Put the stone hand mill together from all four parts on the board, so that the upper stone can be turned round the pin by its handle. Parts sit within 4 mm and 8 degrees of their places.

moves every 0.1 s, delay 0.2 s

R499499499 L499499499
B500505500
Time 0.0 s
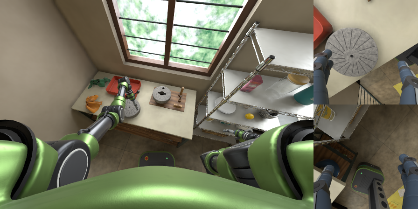C561 R643712292504600502546500411126t500425646i512574647m488574647e566651250 L438712375500600501553501415126t500575645i512426647m488426647e434629307

B500518500
B500534500
B500547500
B500552500
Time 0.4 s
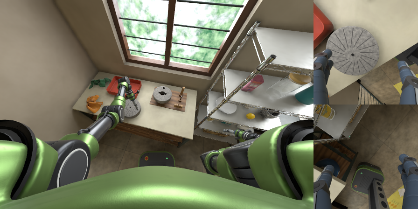C561 R640713292503600502546500411126t500425646i512574647m488574647e562651250 L436711375499600501553501415126t500575645i512426647m488426647e430629307

B500550500
B500539500
B500523500
hold
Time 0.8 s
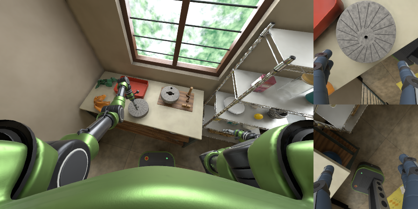C561 R645711292505600502546499411126t500425646i512574647m488574647e572651250 L441712375501600501553500415126t500575645i512426647m488426647e440629307

L510497498
hold
hold
hold
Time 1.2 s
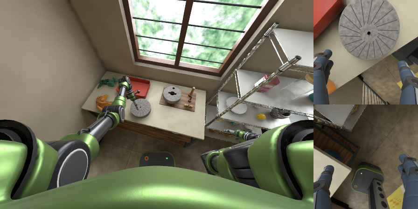C561 R642713292504600502546500411126t500425646i512574647m488574647e564651250 L437711375499600501553501415126t500575645i512426647m488426647e432629307

R493496499
hold
hold
hold
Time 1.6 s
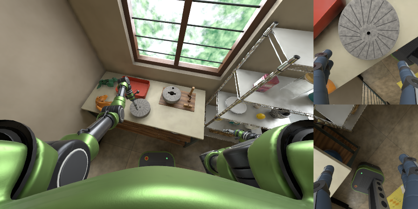C561 R643712292504600502546500411126t500425646i512574647m488574647e567651250 L439712375500600501553501415126t500575645i512426647m488426647e435629307

hold
hold
hold
hold
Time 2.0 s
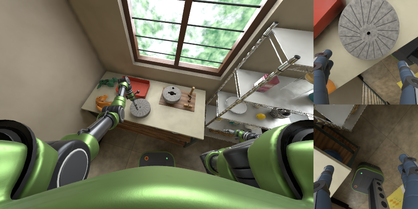C561 R642712292504600502546500411126t500425646i512574647m488574647e565651250 L438712375500600501553501415126t500575645i512426647m488426647e434629307

R493496504501496497500t500504500i500496500m500496500 L504495502504503499500t500496500i500504500m500504500
R488493510501492494500t500512500i500488500m500488500 L511490507507505498500t500488500i500512500m500512500
R481490517502487491500 L521484512512509497500t500488500i500512500m500512500
R476486523503484488500t500511499i500490499m500490499 L527479516516512495500t500489500i500511500m500511500
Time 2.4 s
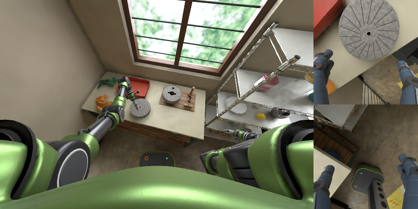C561 R641711294507600503550499413115t500433646i512565647m488565647e565651250 L440710376501600505551504414116t500567646i512434647m488434647e435630306

R471485526503481487500t500511499i500490499m500490499 L531477519518514495500t500489500i500511500m500511500
R470483528504480486500t500511500i500489500m500489500 L532475520520515495500t500489500i500511500m500511500
R469483528504479485500t500512500i500488500m500488500 L532475521520516495500t500489500i500511500m500511500
R469483528504479485500t500513500i500487500m500487500 L532475521520516495500t500489500i500511500m500511500
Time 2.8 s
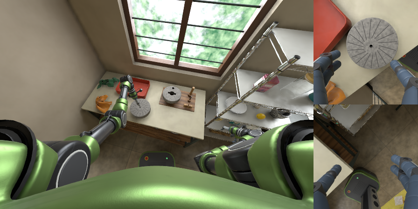C561 R633707302520598508565493424089t500446645i512553646m488553646e556652248 L450704383507597523539518410089t500554646i512448647m488448647e438634301

R469484528504478486500t500504500i500497500m500497500 L532475521520517496500t500499500i500500499m500500499
R470484528504478486500t500513499i500490500m500490500 L533475521520517496500t500493500i500506500m500506500
R470484528504478486500t500502500i500498500m500498500 L533476520519517497500t500497500i500503500m500503500
R470484528505479486500t500514498i500489499m500489499 L533475521519517497500i500505500m500505500
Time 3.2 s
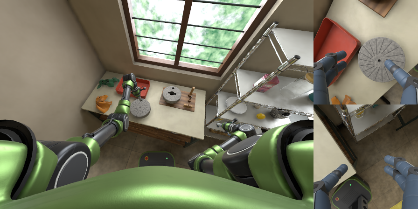C561 R625702311532593518579485441067t500459645i512543647m488543647e549653245 L460696390517590540523536410075t500546646i512454647m488454647e441637297

R470484528505479486500t500498500i500499500m500499500 L532475521519517497500t500496499i500504500m500504500
R471484528505478487500 L531476521519517498500t500484498i500512499m500512499
R471484529505478487500t500494501 L532476521519517498500t500496500i500504500m500504500
R472484529505478487500i500502500m500502500 L532476521519517499500t500502500i500499500m500499500
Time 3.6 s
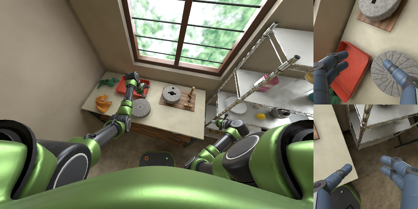C561 R616697320539587530587475459063t500459645i512540646m488540646e544652241 L470689397528580553509553415057t500536645i512463646m488463646e444637296

R473485529505478487500 L532475522520518499500
R474485529505478487500 L532476522520518499500t500504500
R475485530505478487500 L531476522519518499500
R475485530505478487500 L532476521519517500500
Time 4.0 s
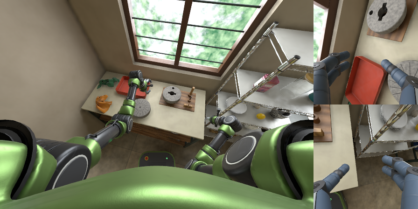C561 R609693329542580542590465476066t500458645i512541646m488541646e542652238 L479682403538570561496567426064t500541645i512460647m488460647e446636297

R476485531506478487500 L532476521519517501500
R477485531506478487500 L532476521519517501500
R477486531506478487500 L532476522519517501500
R478486531505478487500 L532475522519517501500
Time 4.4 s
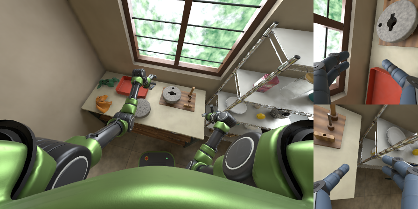C561 R601688340541570558588452496066t500458645i512541646m488541646e543652237 L491674411551556566482581445065t500542645i512459646m488459646e449635299

R478486531505478487500 L531476522520517502500
R479486532505478487500 L531476522520517503500
R479486532505478487500 L531477522519517503500
R480486533505478487500 L529477521518515503500
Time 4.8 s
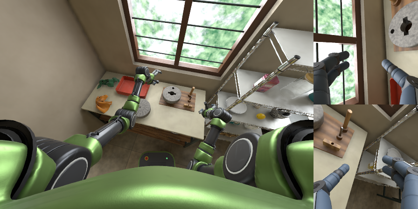C561 R594684350535562570579440513066t500458645i512541646m488541646e545652239 L501667419562544566472590467065t500542645i512459646m488459646e452631303

R481486533505478487500 L524480517515513502500
R481487533505478488500 L519484512512509502500
R481486534505478488500 L511490507508506501500
R481486534506478488500
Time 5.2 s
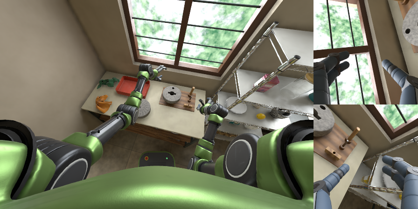C561 R588680361526554580565429527066t500458645i512541646m488541646e548653243 L509661424569535563466593485065t500542645i512459646m488459646e454627307

R482486535506478487500
R482487535506478487500
R483486536505478487500 L499499498
R483486536505478487500
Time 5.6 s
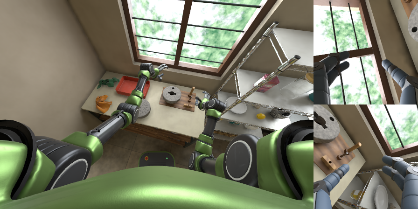C561 R582676372513546588548420535066t500458645i512541646m488541646e551652249 L510660425570534563466593488065t500542645i512459646m488459646e455626308

R484486536505478487500
R484486536506477488500
R484486537506477488500
R484486537506478488500
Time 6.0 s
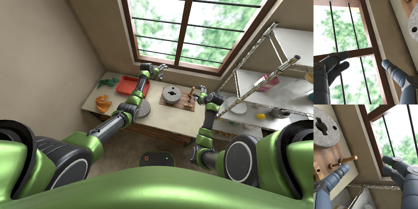C561 R578672382499541591530413539066t500458645i512541646m488541646e554651258 L510660425570534563466593488065t500542645i512459646m488459646e455626307

R484486537506478488500
R484486536506478488500
R484486536505478488500
R484486536506478487500
